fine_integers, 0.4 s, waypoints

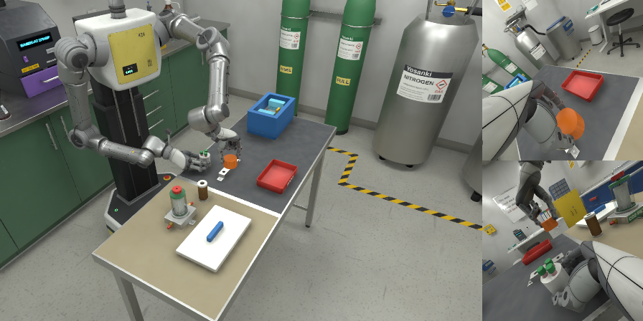R 499 3 29, 38 82 -42, 91 -42 0, 41, tips 14 20 134, 26 77 136, 6 77 135, -11 47 60. L 672 -12 141, 2 -1 -100, -26 -97 0, 30, tips 13 -16 134, 21 -78 136, 7 -47 70, -11 -45 62. Base. Camera 1391 -816 937, -51 62 -60, 77 64 0
49864,350,2892,-18980,-12070,-12093,4079,1356,1997,13397,2587,7683,13556,603,7709,13548,-1120,4689,6014,67210,-1197,14126,31104,-4071,280,3040,1295,-1623,13395,2124,-7843,13582,720,-4724,7037,-1093,-4489,6205,0,0,0

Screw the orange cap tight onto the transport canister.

49876,375,2850,-18990,-12072,-12090,2595,1655,5795,12197,2380,5874,13057,547,5912,12942,-1119,4698,6016,59736,-190,15838,31109,4454,64,1546,1795,-5023,12595,2140,-4549,12448,695,-4826,6741,-1093,-4589,6005,0,1,-2
